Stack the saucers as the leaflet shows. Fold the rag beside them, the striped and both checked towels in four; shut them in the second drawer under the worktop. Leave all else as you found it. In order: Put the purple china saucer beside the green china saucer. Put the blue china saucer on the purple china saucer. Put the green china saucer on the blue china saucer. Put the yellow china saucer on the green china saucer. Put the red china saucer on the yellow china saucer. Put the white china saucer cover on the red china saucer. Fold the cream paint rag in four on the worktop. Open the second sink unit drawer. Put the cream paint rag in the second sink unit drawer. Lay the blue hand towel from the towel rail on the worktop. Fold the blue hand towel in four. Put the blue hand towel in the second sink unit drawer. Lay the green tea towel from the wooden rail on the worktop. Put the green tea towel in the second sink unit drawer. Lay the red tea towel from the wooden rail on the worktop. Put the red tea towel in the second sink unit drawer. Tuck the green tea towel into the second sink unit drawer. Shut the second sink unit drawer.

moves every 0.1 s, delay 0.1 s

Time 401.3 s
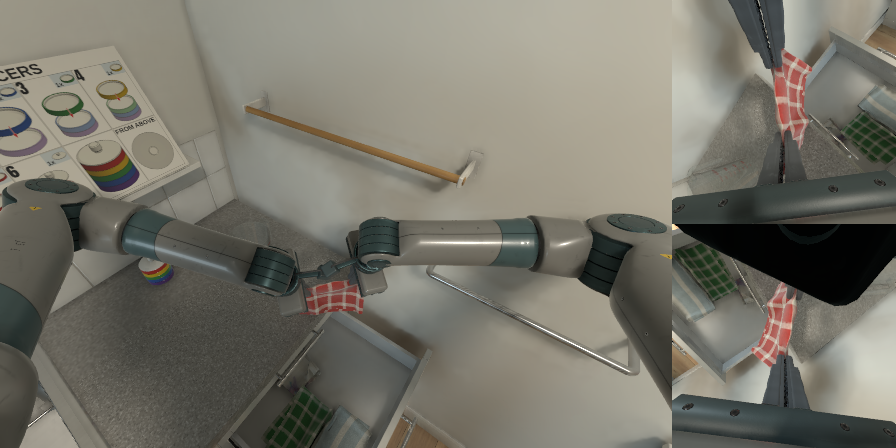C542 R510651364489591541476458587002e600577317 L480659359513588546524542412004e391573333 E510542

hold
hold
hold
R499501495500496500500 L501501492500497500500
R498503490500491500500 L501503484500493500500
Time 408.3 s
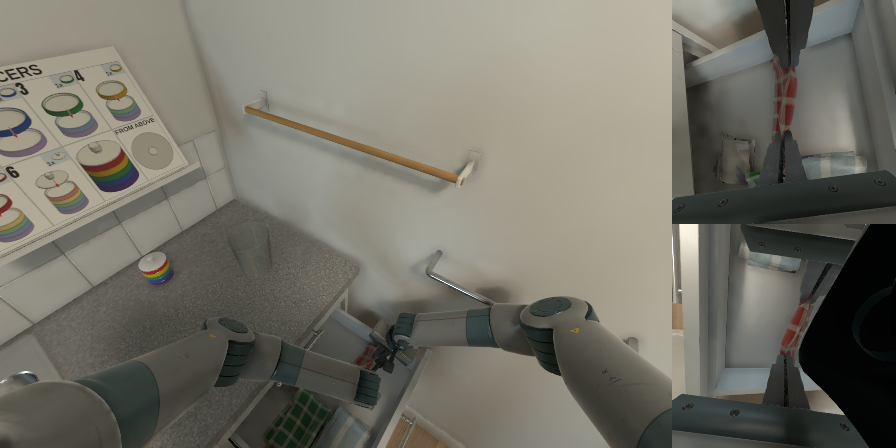C542 R533740355483597519421476556002e589611306 L510748336492593535578528444004e446635310 E510542

R511507491496500494500 L510506492495500493500
R508505492497500496500e496505498 L508504493496500494500e499499501
R505503495498500497500e498505496 L505503495
R503501497
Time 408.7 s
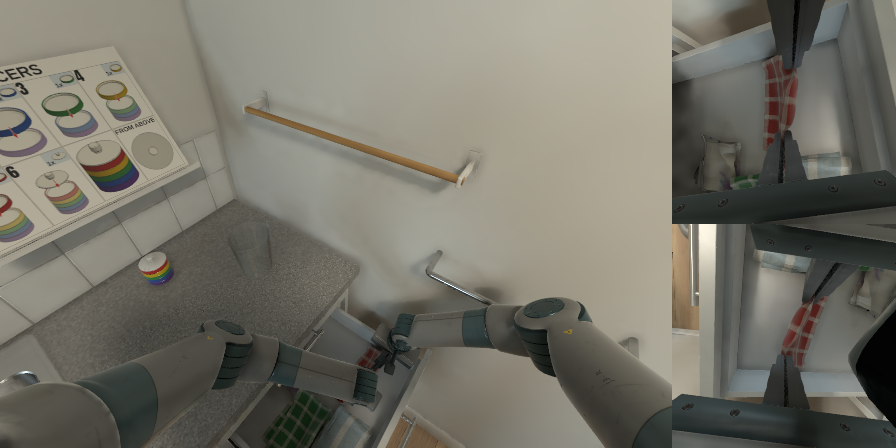C542 R537742352489598515420482557002e588613305 L513750334499595531580520443004e445636310 E510542

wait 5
R499499498 L499498500
hold
hold
hold
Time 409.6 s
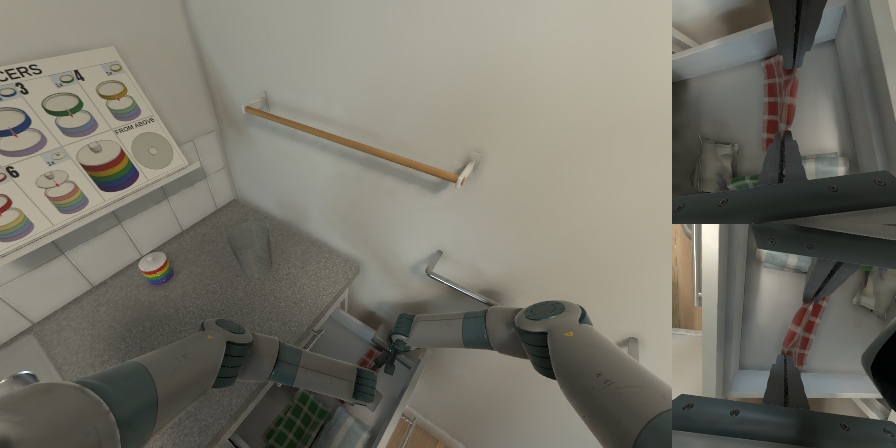C542 R537743352489598515420483557002e588613305 L513750334499595530580519443004e445635310 E510542

R501500498 L501500498
R503502496499500499500 L502501497499500499500
R507504494499500498500 L504503496
R508505493498500498500 L505504495499500499500
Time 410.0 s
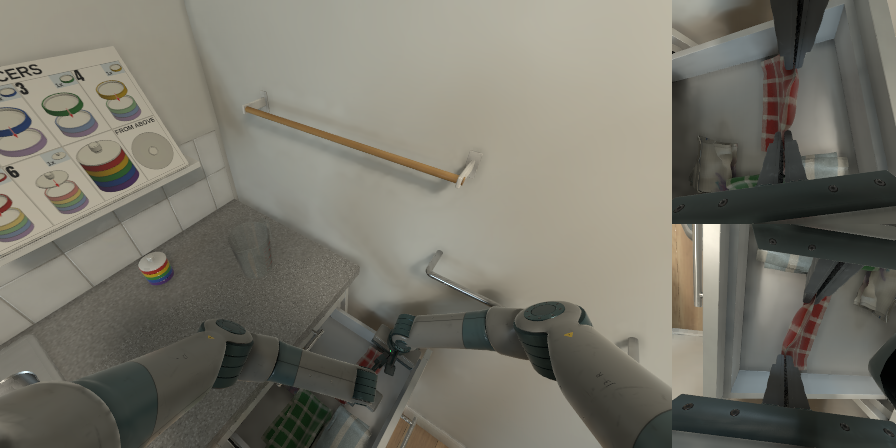C542 R538743352490599514420484558002e588613305 L514750334500596530580518442004e445636309 E510542

R509506492498500497500 L506504494499500499500
R509507492498500497500 L506504494498500499500
R509508493 L506504494
R508509493499500498500 L506505494498500499500
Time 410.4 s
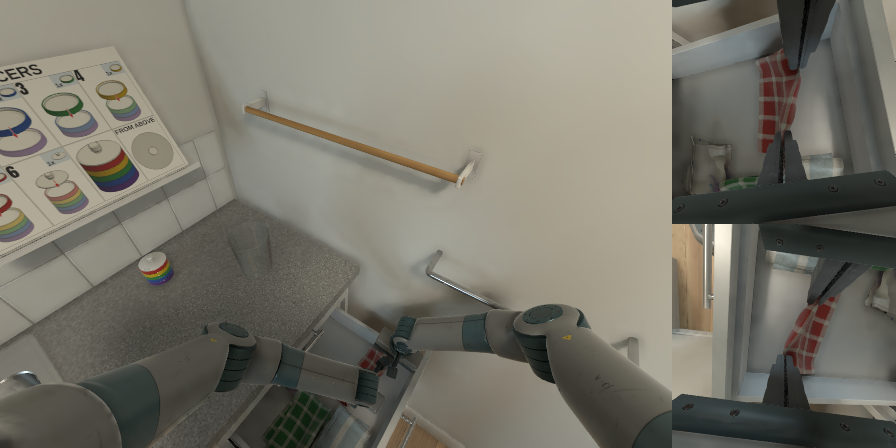C542 R541746349493599512419487558002e587615304 L516752332500596528580517442004e447637308 E510542

R507509494499500498500 L506505494
R506510494499500498500 L505506495
R506510495499500498500 L505506496499500499500
R505511494499500498500 L505506496
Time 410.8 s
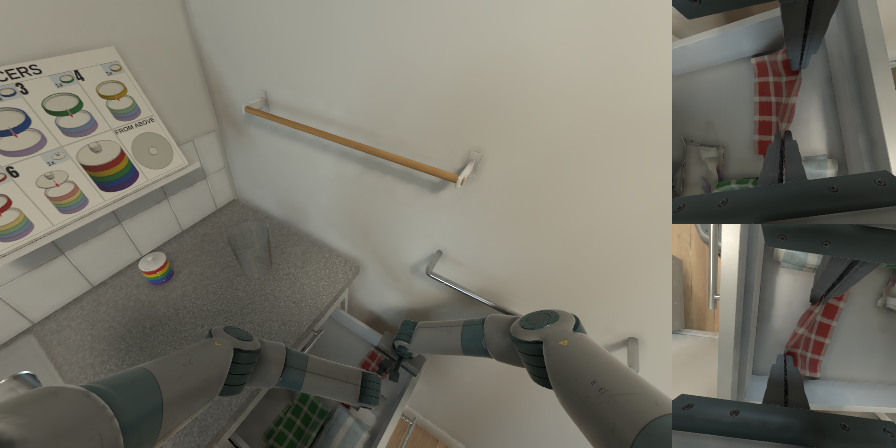C542 R543750348494599510419489558002e586617302 L518754331501596527580515442004e449638307 E510542

R504511496 L505506496498500499500
R503511497 L505506496
R503511497500500499500 L504506496
R502512497 L503507496
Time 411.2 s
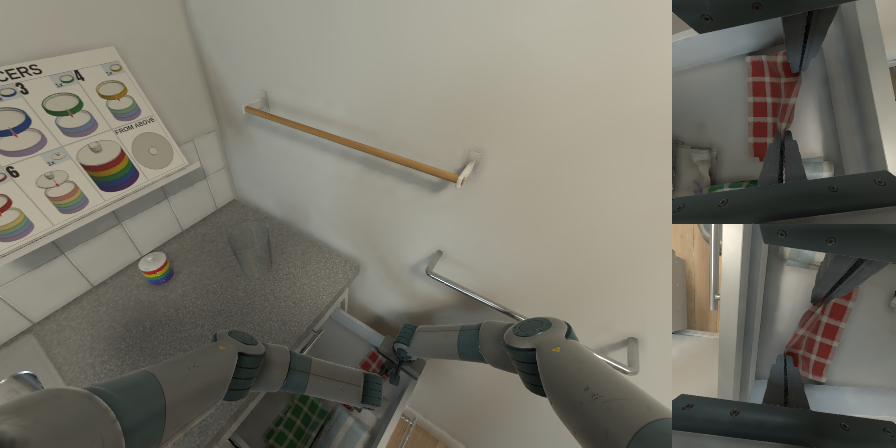C542 R544754347496599509419491558002e583620301 L519757330501597525580514442004e452639305 E510542

R501511498 L503506497
R500510499 L502506497
R500508498 L502504498
R501506498 L501504498
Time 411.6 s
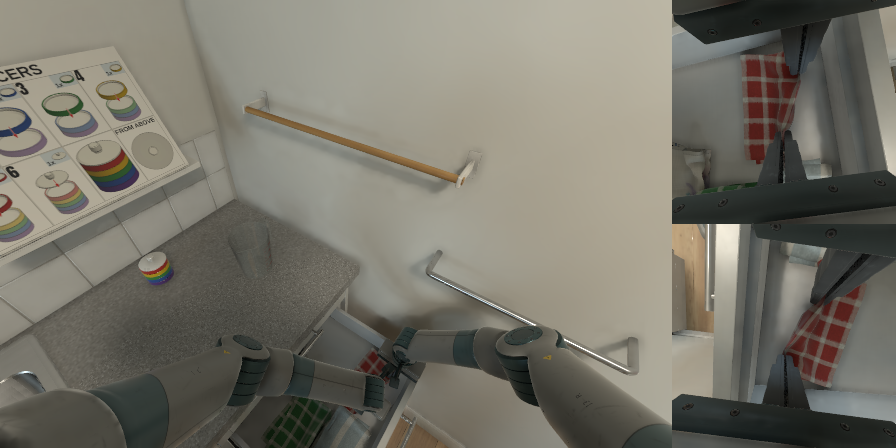C542 R544758346496599509419491558002e580624299 L520759329502597525580514441004e454640304 E510542

hold
hold
hold
hold
R499499499500500500518 L499499499500500500516
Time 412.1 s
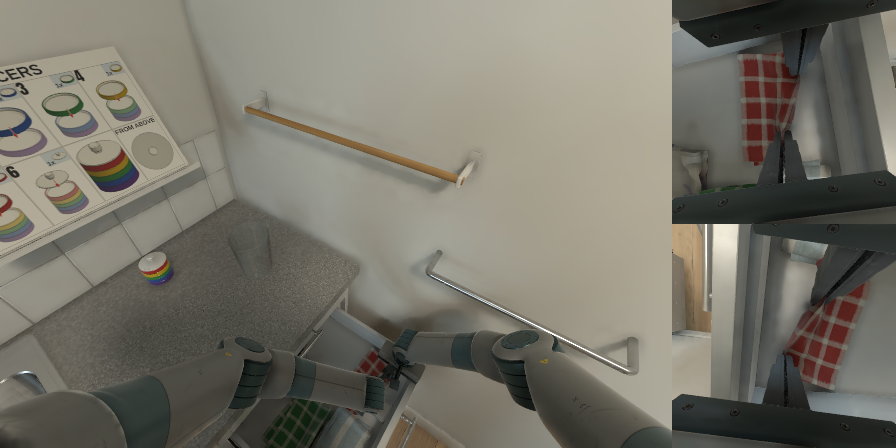C542 R545759346496599510419491558002e580624298 L521759329502597525580514441004e455640303 E510542

hold
hold
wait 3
R500495499 L502496498500499500500
R499491500 L504493497
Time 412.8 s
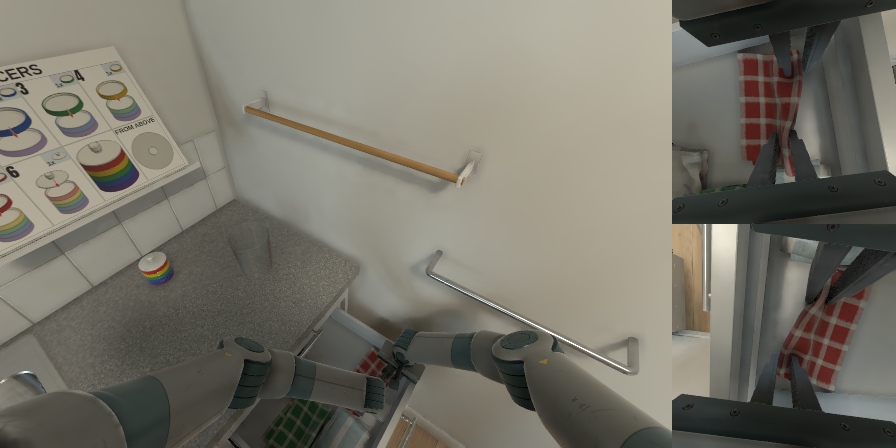C542 R545759346496599510419491558020e580624298 L521759329502597525580514441020e455640303 E510542

R499486501 L506489495
R499483500e508487509 L507487494
R500481500e510485510 L507485493
R500481500e510485509 L508484492
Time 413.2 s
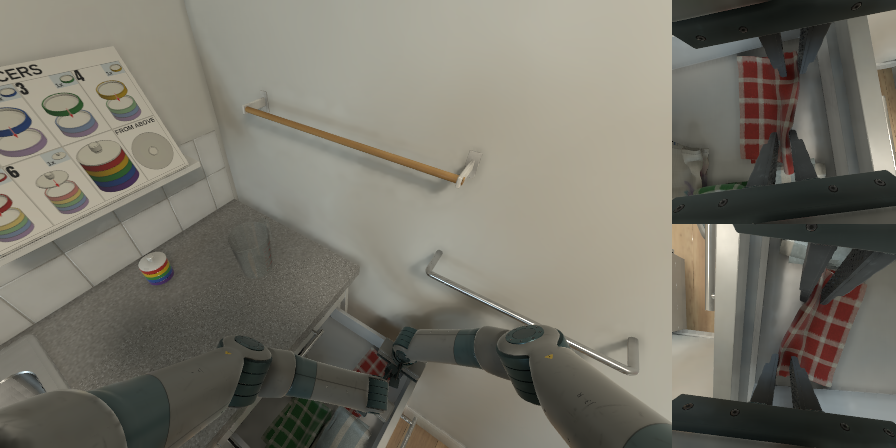C542 R544755347496599510419491558020e583620301 L523756327501597525580514442020e454639304 E510542

R499481501e509487508 L507484492
R498481501e508487508 L507483493499500499500
R498481501 L506483493e497494509
R498481501 L505482493498500498500
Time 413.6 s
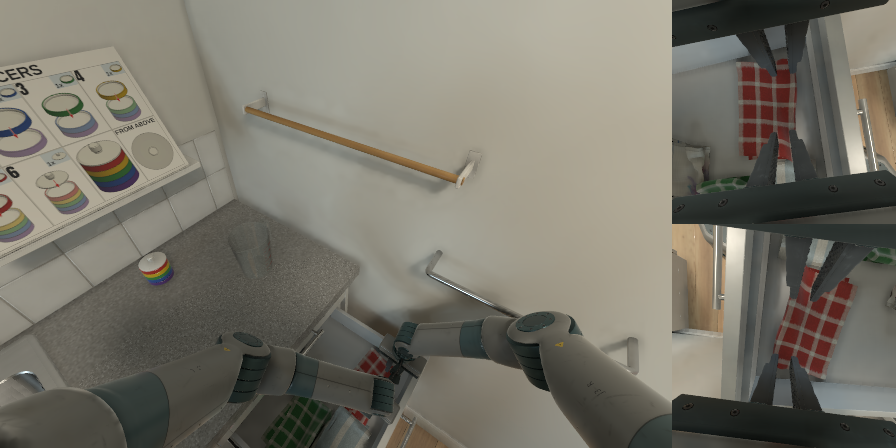C542 R544749348496599510419491558020e586615304 L525751325502597524580513442020e453638306 E510542

R497481502 L504482494
R497481503500500501500 L502482496
R496482503 L499482497500500500500
R497482504501501502500 L497481499
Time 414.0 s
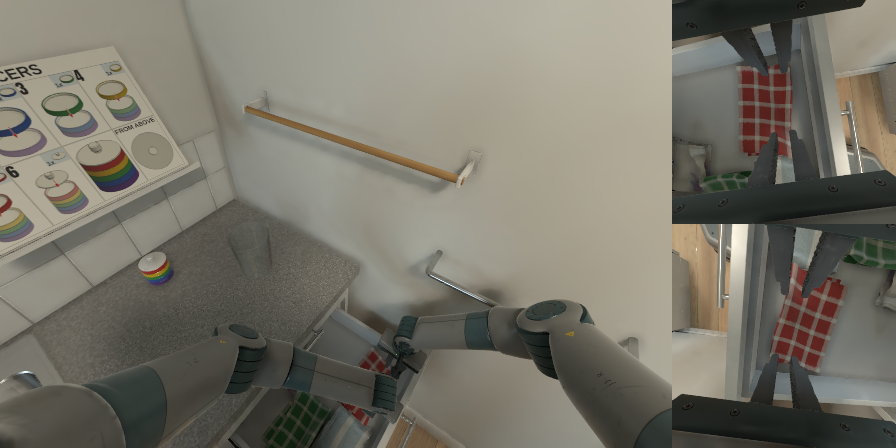C542 R543743348496599510419491558020e589611305 L526745324503597523581511442020e451636309 E510542

R496482504 L495481499501500501500
R496482504501500502500 L495481500
R495482505 L495481500501500501500
R496482505501500501500 L495481500501500501500e495492510
